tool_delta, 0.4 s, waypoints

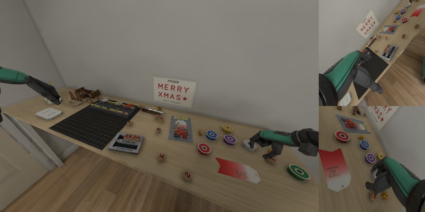R 439 410 285, -1 100 1, -37 -1 93, 22, tips 15 21 124, 15 72 125, 6 43 74, -10 40 66, -21 39 59. L -364 173 249, 0 100 0, -63 0 -77, 96, tips 15 12 123, 21 -106 124, 4 -106 125, -13 -107 122, -28 -104 102. Base. Head -5 26. Camera 474, 1 54 84, 100 -1 0

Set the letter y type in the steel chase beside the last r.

R442464508500500497499t500500500i500500500m500500500r500500500l500500499 L500500500 B500500500
